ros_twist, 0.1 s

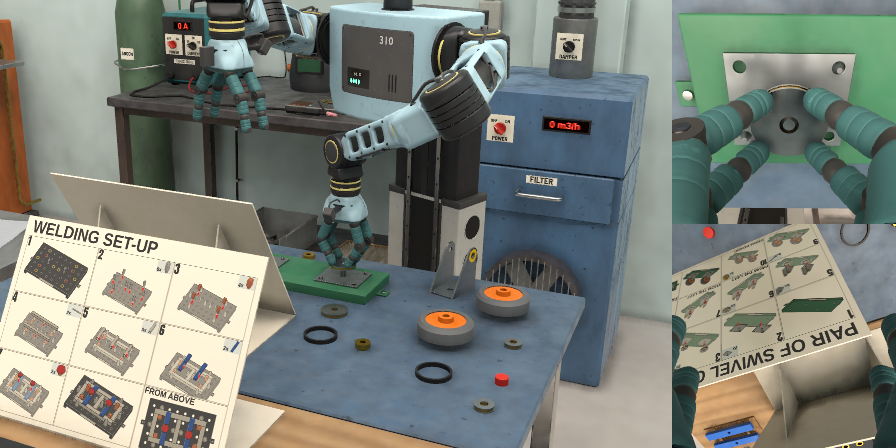R 549 56 1184, 0 0 -100, 0 100 0, 112, tips 19 -66 131, 19 66 131, -19 66 131, -19 -66 131. L 289 82 867, 0 0 -100, 34 -94 0, 17, tips 21 19 131, 19 -14 132, -19 -17 132, -19 22 132. Base. Camera 1463 1202 1495, -68 -66 -33, -70 71 1

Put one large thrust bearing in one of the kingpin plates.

right_twist: {linear: {x: 0.000, y: 0.000, z: 0.000}, angular: {x: 0.00, y: 0.00, z: 0.00}}
right_gripper: {position: 0.112}
right_thumb: {thumb_x: 0.000, thumb_y: 0.000, thumb_z: 0.000}
right_index: {index_x: 0.000, index_y: 0.000, index_z: 0.000}
right_middle: {middle_x: 0.000, middle_y: 0.000, middle_z: 0.000}
right_ring: {ring_x: 0.000, ring_y: 0.000, ring_z: 0.000}
left_twist: {linear: {x: 0.000, y: 0.000, z: -0.054}, angular: {x: 0.00, y: 0.00, z: 0.00}}
left_gripper: {position: 0.002}
left_thumb: {thumb_x: 0.000, thumb_y: 0.000, thumb_z: 0.000}
left_index: {index_x: 0.000, index_y: 0.000, index_z: 0.000}
left_middle: {middle_x: 0.000, middle_y: 0.000, middle_z: 0.000}
left_ring: {ring_x: 0.000, ring_y: 0.000, ring_z: 0.000}
cmd_vel: {linear: {x: 0.000, y: 0.000}, angular: {z: 0.00}}
